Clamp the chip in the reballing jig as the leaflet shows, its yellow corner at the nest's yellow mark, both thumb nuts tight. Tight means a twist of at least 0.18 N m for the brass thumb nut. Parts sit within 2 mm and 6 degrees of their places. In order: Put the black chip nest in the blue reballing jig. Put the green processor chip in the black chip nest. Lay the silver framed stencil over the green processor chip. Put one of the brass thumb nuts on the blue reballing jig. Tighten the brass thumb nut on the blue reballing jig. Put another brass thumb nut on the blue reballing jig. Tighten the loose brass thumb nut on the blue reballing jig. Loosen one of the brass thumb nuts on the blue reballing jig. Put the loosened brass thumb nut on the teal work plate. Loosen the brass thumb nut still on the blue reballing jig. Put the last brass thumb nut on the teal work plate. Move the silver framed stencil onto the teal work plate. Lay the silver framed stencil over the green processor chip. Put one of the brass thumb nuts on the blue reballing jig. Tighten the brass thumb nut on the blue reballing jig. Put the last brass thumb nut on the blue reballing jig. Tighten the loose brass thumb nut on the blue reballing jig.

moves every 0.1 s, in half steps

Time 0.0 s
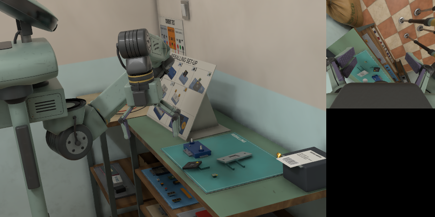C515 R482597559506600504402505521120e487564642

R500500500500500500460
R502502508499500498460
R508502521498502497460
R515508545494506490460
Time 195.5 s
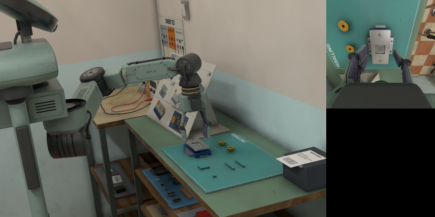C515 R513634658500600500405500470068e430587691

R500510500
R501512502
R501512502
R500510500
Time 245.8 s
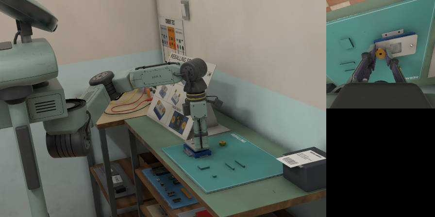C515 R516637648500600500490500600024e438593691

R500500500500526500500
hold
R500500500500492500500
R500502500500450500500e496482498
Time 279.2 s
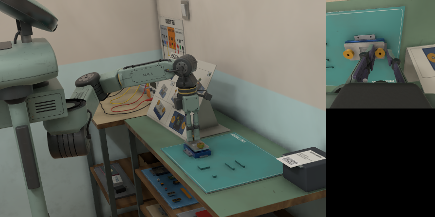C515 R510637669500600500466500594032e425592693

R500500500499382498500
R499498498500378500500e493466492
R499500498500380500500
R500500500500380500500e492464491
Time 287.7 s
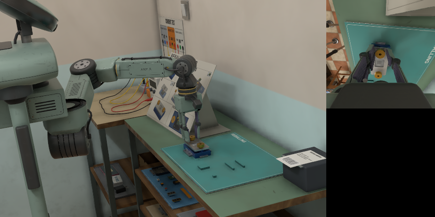C515 R510637669500600500589500546032e422579689

R500498500500430500500e497474490
hold
R500500500
hold
R500500500500500500482
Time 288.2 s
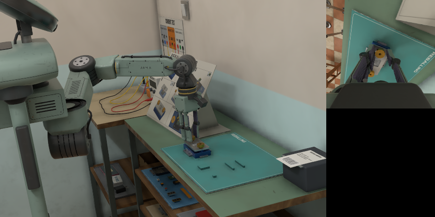C515 R510637669500600500577500564032e422575688

hold
hold
hold
hold
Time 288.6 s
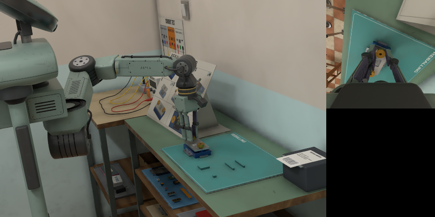C515 R510637669500600500577500564025e422575688

hold
R501500502502508499500
R501500502502546499500
R501500502500590500500
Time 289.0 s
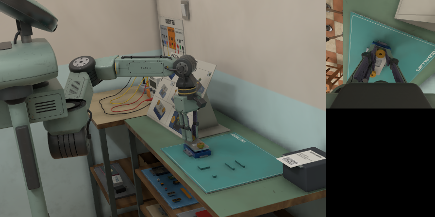C515 R510637668500600500585500553024e422577689

R503500501500612500500e507536512
R501500502500614500500
R501500502500616500500e505530509
R500500500500614500500
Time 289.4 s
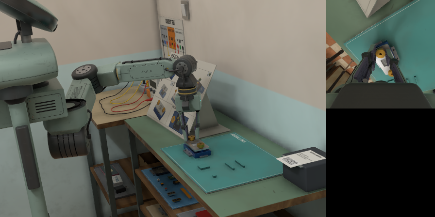C515 R510637668500600500599500483024e423585691

R500500500500614500500e506526506
R500500500500612500500
R500500500500614500500
R500500500500612500500e508528505
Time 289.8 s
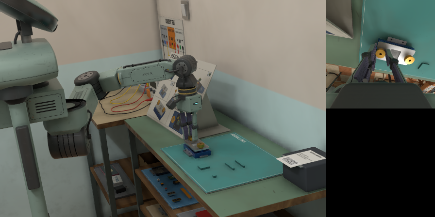C515 R510637668500600500544500410024e424591693

R498500501500614500500e497496499
R498500501500614500500e496486498
R498500501501614502500
R499500503501612502500e501508502
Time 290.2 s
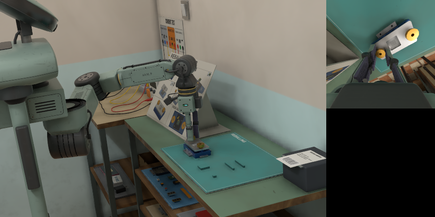C515 R510637668500600500461500408024e425592693

R499500503500614500500e496488498
R499500503500616500500e497494499
R499500503502614499500e501510502
R499500503502612499500e497494499
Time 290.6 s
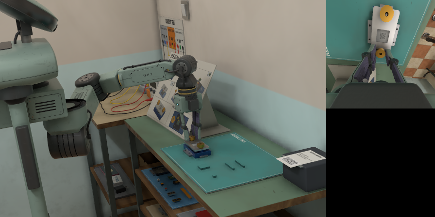C515 R510637668500600500410500457024e425593693

R499500503500616500500e495490499
R499502503500612500500
R499500503500602500500e504516502
R499500503500588500500e496484498
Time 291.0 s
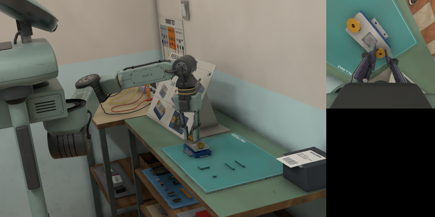C515 R510637668500600500411500546024e425593693

R499500503502576499500e495478496
R499500503502568499500
R499500503500560500500e501510502
R499500503500554500500
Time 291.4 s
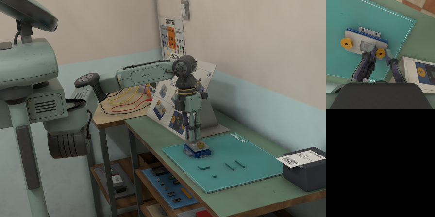C515 R510637668500600500446500584024e424592693

R499500503500546500500
R499500503501536502500
R498500501501522502500
hold
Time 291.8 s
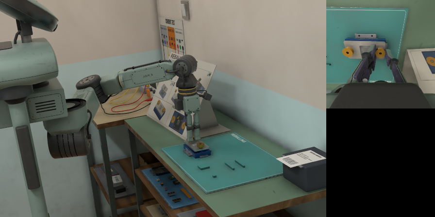C515 R510637668500600500468500595024e425594693

hold
R498500501500518500500e497496499
R498500501500534500500
R499500503500526500500
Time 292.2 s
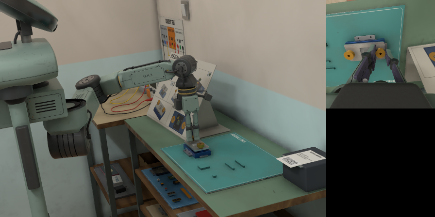C515 R510637668500600500482500598024e425594693

hold
hold
R498500501502520499500
R499500503502536499500
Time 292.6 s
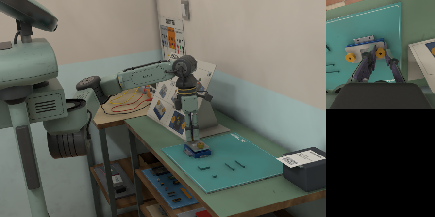C515 R510637668501600500492500600024e425596693

R499500503501528502500
hold
hold
R500500500500500500500
hold
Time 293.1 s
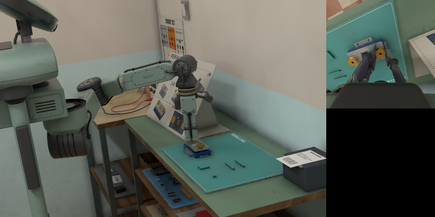C515 R510637668500600500505500600024e426597693

hold
hold
R500500500500500500510
R500500500500500500508
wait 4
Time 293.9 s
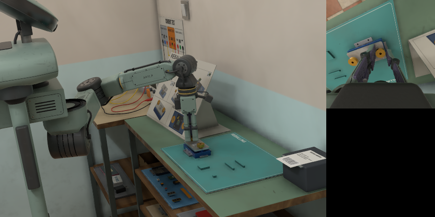C515 R510637668500600500505500600031e426597693

hold
hold
R500500500500496500500
R498500501500460500500
R498500501500414500500e487458494
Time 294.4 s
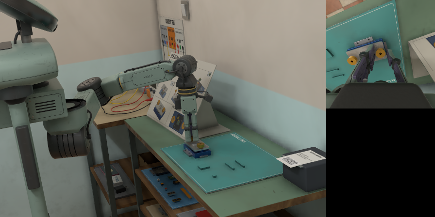C515 R510637668500600500493500600032e426596693

R498500501500388500500e484434489
R501500502502384499500
R500500500500384500500e493464492
R500500500499384498500
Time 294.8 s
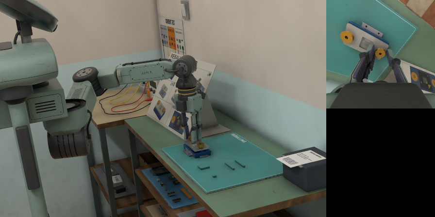C515 R510637668500600500421500561032e423585691

R500498500500420500500e497494499
R500500500500468500500
hold
R500500500
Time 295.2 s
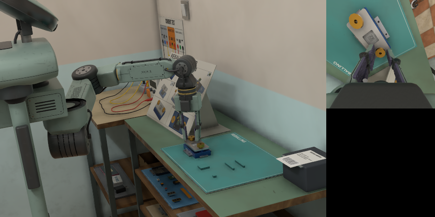C515 R510637669500600500404500529032e423585691

R500500500500502500482
hold
hold
hold
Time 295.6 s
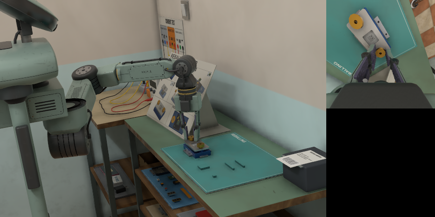C515 R510637669500600500404500529025e423585691

hold
hold
R500500500500502500500
R500500500500528500500
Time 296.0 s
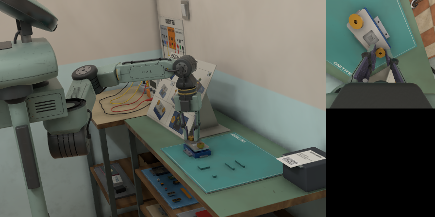C515 R510637669500600500404500530024e423585691

R500500500500562500500e500518504
R500500500500574500500
R500500500500572500500e502516503
R498500501500564500500
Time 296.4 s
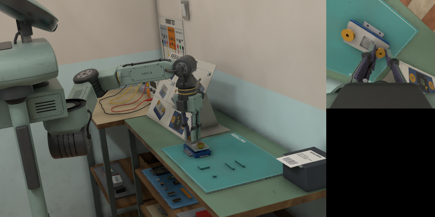C515 R510637668500600500428500570025e424588692

R498500501500558500500
R498500501500546500500
R498500501500538500500e503506501
R499500503501524502500
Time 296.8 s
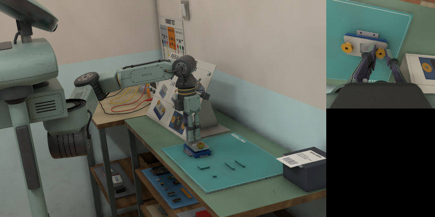C515 R510637668501600500454500589024e424591693

hold
hold
R499500503500520500500
R499500503500536500500
